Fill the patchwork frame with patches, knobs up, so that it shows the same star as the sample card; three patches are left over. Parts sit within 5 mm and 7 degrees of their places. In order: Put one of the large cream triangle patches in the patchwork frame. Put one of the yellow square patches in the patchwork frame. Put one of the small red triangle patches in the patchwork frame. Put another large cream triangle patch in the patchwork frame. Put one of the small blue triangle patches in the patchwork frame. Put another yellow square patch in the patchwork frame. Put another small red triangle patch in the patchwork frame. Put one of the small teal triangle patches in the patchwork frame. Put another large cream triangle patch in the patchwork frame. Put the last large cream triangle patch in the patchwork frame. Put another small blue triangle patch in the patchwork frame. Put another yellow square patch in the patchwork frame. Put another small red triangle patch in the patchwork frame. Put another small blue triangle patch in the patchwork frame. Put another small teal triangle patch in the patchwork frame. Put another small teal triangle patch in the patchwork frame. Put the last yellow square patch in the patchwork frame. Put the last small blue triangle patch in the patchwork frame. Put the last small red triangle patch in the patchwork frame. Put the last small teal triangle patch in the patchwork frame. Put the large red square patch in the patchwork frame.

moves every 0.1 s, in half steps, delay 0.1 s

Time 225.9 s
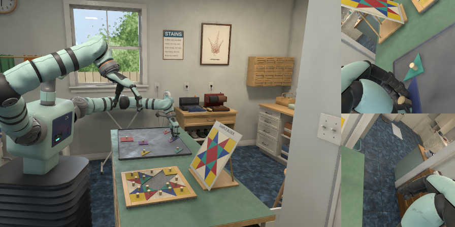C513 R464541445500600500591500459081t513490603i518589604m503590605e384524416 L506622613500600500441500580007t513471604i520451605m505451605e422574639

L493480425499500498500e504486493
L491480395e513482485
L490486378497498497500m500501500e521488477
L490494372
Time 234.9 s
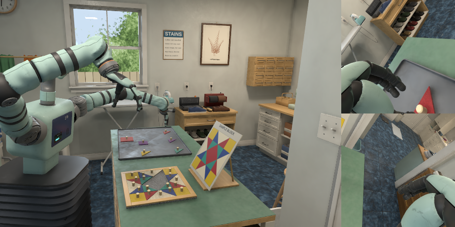C513 R464541445500600500591500459081t513490603i518589604m503590605e384524415 L491623678500600500493500400032t513483604i520439605m505438605e417561643

L496538499t500496500i500504500m500504500
L497526497500498500500t500496500i500504500m500504500
L497516497i500504500
L496506499500500500500t500497500i500504500m500504500
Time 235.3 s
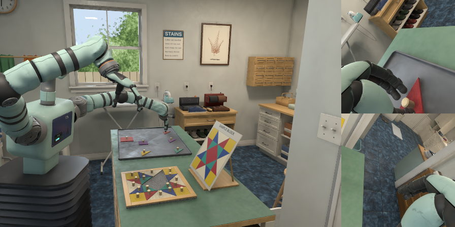C513 R464541445500600500591500459081t513490603i518589604m503590605e384524415 L491632678500600500494500400021t513477604i520444605m505443605e419565642

Lt500497500i500504500m500504500
Lt500497500i500504500m500504500
Lt500496500i500504500m500504500
Lt500496500i500504500m500504500
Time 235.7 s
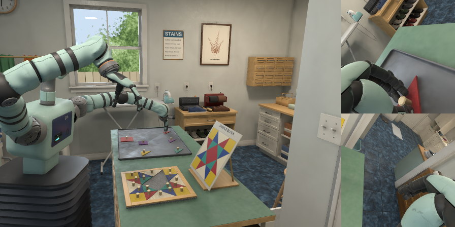C513 R464541445500600500591500459081t513490603i518589604m503590605e384524415 L491633678500600500494500400013t513474604i520449605m505448605e419566642

L499494498t500496500m500504500
L499480498t500499500i499500500m501500500
L496462499m500499500
L496446499
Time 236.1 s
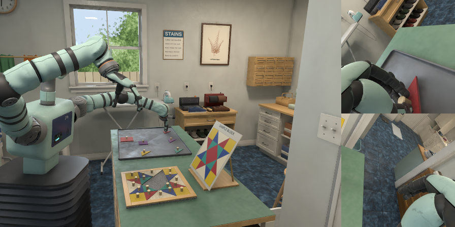C513 R464541445500600500591500459081t513490603i518589604m503590605e384524415 L491632678500600500494500400007t513471605i520452605m505451605e419565642

L496440499i500501500
L496460499m500501500
hold
hold
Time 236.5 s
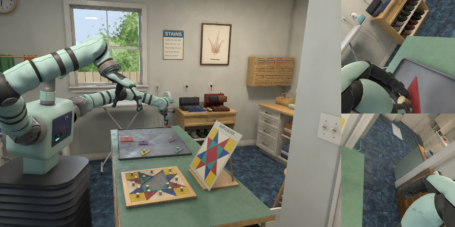C513 R464541445500600500591500459081t513490603i518589604m503590605e384524415 L491622678500600500494500400008t513471604i520451605m505450605e417561643

Lt500499500
L497496495500502500500
L497490480500510500500
L497482462500520500500i500501500e485476508
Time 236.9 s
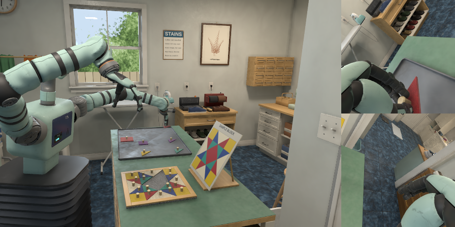C513 R464541445500600500591500459081t513490603i518589604m503590605e384524416 L491622678500600500493500400007t513471605i520451605m505451605e417560643

L496478428501536498500m500501500
L496478401501552498500
L496484386500562500500
L498492379500564500500t500498500
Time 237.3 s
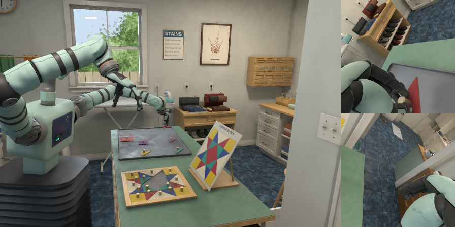C513 R464541445500600500591500459081t513490603i518589604m503590605e384524416 L491619666501600501473501404007t513471605i520452606m505451605e410554647

L498498379500564500500
L496498378500566500500
L496498378498566499500e501494498
L496498378498566499500e509492492
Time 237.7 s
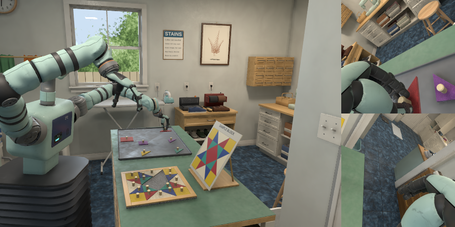C513 R464541445500600500591500459081t513490603i518589604m503590605e384524416 L491618637502600502426503433007t513470605i520452606m505451605e406553649

L496496378499566498500t500499499e513500491
L496496378499566498500
L498498380498566499500
L498498380498566499500
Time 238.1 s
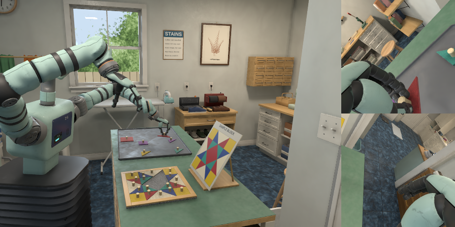C513 R464541445500600500591500459081t513490603i518589604m503590605e384524416 L490618610503600501403504477007t513470605i520452606m505451605e409552647

L498498379496566499500
L498496379496564499500
L498496380496564499500e544506457
L496498380496566499500
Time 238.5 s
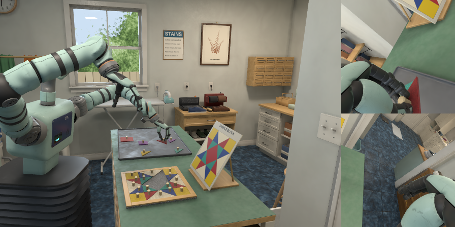C513 R464541445500600500591500459081t513490603i518589604m503590605e384524416 L490618584503600498403504526007t513471604i520452606m505451605e416554642

L498498379499566498500
L498498379499566498500
L498496379496566499500
L498496379496566501500
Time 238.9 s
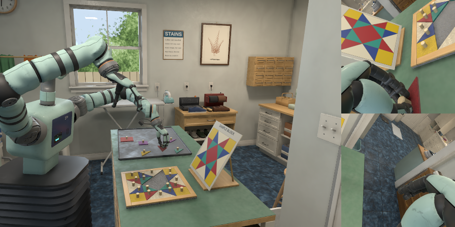C513 R464541445500600500591500459081t513490603i518589604m503590605e384524416 L490618560503600497424504564007t513471604i520452606m505451605e427557630

L498498379496564499500
L498502380496564499500
L498516387496562499500
L496528399496554499500
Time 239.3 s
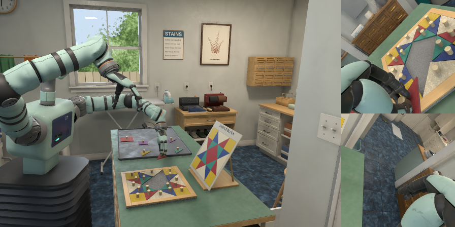C513 R464541444500600500591500459081t513490603i518589604m503590605e384524416 L490618530499600494470505595007t513471604i520452606m505451605e438568611

L494530427498538499500
L496524457498524499500
L497510482
L496502499501502498500
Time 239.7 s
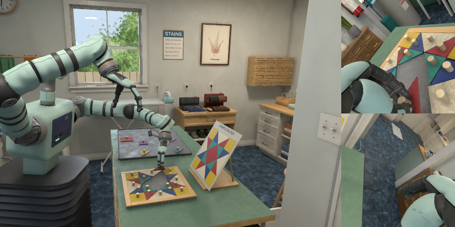C513 R464541444500600500591500459081t513490603i518589604m503590605e384524415 L490625513496600493502507600007t513471604i520452606m505451605e442578590

L497498503501500498500
hold
hold
hold
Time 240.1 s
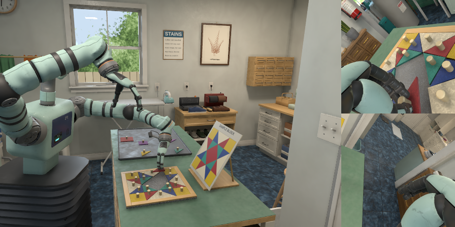C513 R464541444500600500591500459081t513490603i518589604m503590605e384524415 L489626512497600493503507600007t513471604i520452606m505451605e442579589

L499496504
L498496506
L498496506
hold
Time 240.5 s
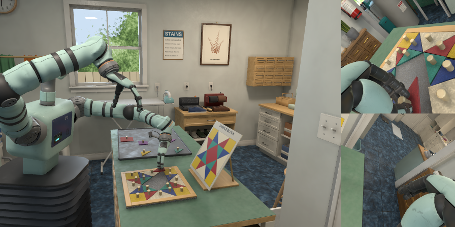C513 R464541444500600500591500459081t513490603i518589604m503590605e384524415 L490625512497600493503507600007t513471604i520452606m505451605e442579589

hold
hold
L496512501499498498500
L494528500497496495500e498512506
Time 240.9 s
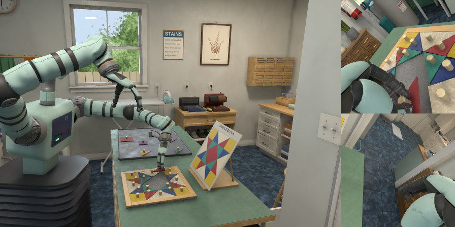C513 R464541444500600500591500459081t513490603i518589604m503590605e384524415 L490626512498600493502507600007t513471604i520452606m505451605e442579590

L496528501499498496500i500501499
L495520503
L496512507501498498500
L497504510i500501500
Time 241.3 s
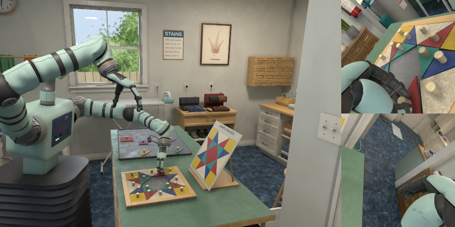C513 R464541444500600500591500459081t513490603i518589604m503590605e384524415 L489632513500600493501507600006t513471604i520452605m505451605e442581591

L497500512498500499500
L497498512
hold
hold
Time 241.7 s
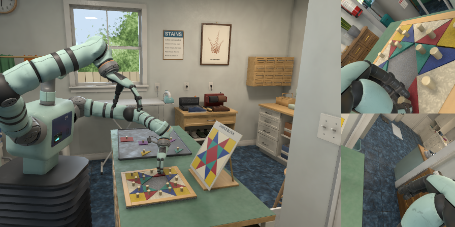C513 R464541444500600500591500459081t513490603i518589604m503590605e384524415 L489633514501600492501508600006t513470604i520452605m505451605e441582593

hold
L498498501
Lt500499500i500499500
Lt500501500m500499500
Lt500502500i500498500m500498500
L498494501t500503500i500497500m500497500
Lt500504500i500496500m500496500
L498494501t500509500i500491500m500491500
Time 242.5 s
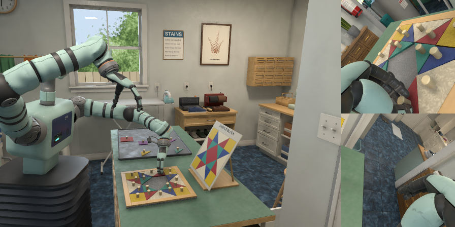C513 R464541444500600500591500459081t513490603i518589604m503590605e384524415 L489633514501600492501508600009t513472604i520451605m505450605e441582593

L497490503t500510500i500489500m500489500
L497474503
L499458504500498500500
L500458515500492500500
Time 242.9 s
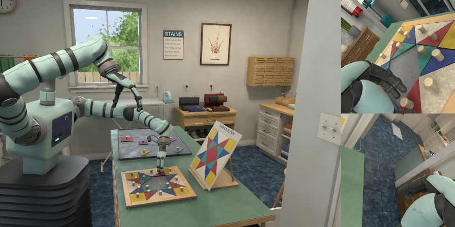C513 R464541444500600500591500459081t513490603i518589604m503590605e384524415 L489630514501600492501508600029t513481604i520440605m505439605e441580594

L504464530502480501500t500501500i500499500
L513468556502462501500
L519468577502448501500e485450573
L522478588502440501500e482444568
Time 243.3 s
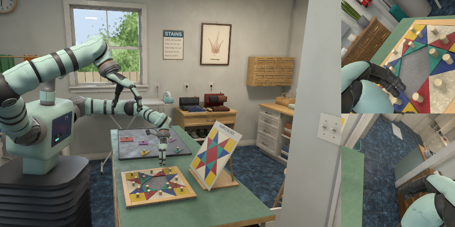C513 R464541444500600501591500460081t513490603i518589604m503590605e384524415 L491622521502600493484507598033t513483604i520438605m505437605e441574602

L521490592501438502500e478448560
L522496590501438502500
L524498588501436502500
L524496588503436503500
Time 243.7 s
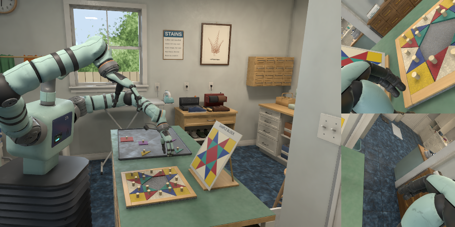C513 R464541444500600500591500459081t513490603i518589604m503590605e384524416 L497620541503600496441505580033t513483604i520438605m505437605e436561616

L522496590503438503500
L522496590501436502500
L524496590501436502500
L524498590503436503500
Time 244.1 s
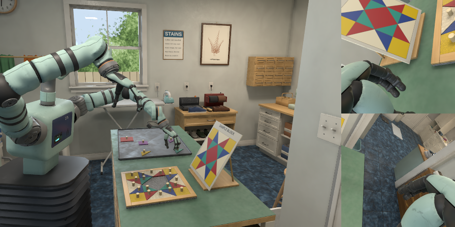C513 R464541444500600500591500459081t513490603i518589604m503590605e384524416 L502620561503600498410503543033t513483604i520438605m505437605e431553623

L524498588503436503500
L525498586501438502500
L522500581501442502500e505496491
L515500563501454502500e506494487
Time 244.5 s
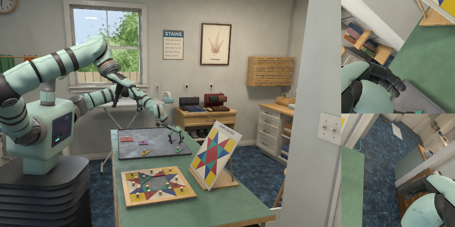C513 R464541444500600500591500459081t513490603i518589604m503590605e384524416 L508620581501600499400501496033t513483604i520438605m505437605e429551625

L510500538502472501500
L503500518502486501500
hold
hold
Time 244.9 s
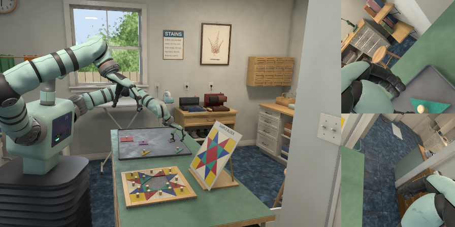C513 R464541445500600500591500459081t513490603i518589604m503590605e384524415 L511621590500600500404500473033t513483604i520438605m505437605e430551624

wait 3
L496498499
hold
hold
L498520499t500497500i500503500m500503500
